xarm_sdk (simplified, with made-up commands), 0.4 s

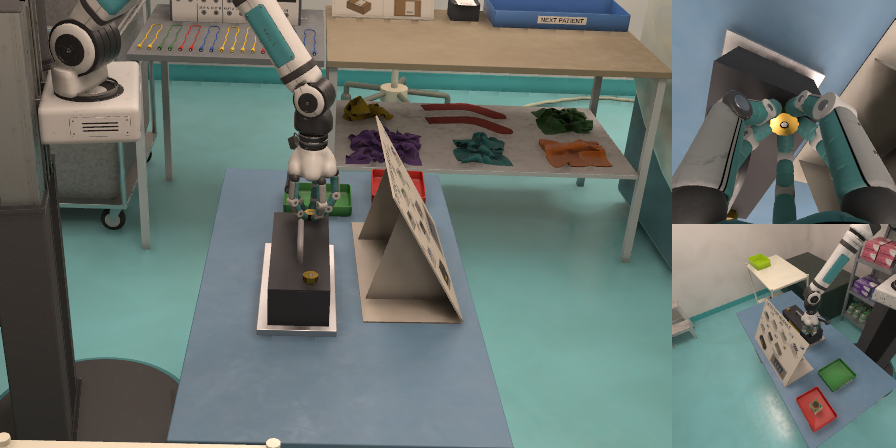R 508 -244 932, 0 0 -100, 77 -63 0, 21, tips 0 -18 146, 17 -7 146, 12 15 146, -10 16 146, -17 -6 146. Base. Camera 204 -1991 1802, 18 87 -45, 98 -18 4
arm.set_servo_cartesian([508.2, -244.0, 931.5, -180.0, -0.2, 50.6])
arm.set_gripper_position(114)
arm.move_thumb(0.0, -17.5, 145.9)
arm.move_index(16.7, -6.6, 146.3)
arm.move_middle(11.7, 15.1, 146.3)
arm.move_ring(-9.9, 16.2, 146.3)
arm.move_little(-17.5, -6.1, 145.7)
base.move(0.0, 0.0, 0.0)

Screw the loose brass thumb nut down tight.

arm.set_servo_cartesian([508.3, -245.3, 932.0, -180.0, -0.1, 2.3])
arm.set_gripper_position(33)
arm.move_thumb(0.0, 2.1, 133.3)
arm.move_index(-9.3, 6.4, 126.3)
arm.move_middle(-6.5, -8.7, 126.4)
arm.move_ring(4.1, -9.8, 126.3)
arm.move_little(8.3, 3.1, 127.9)
base.move(0.0, -0.1, 0.0)
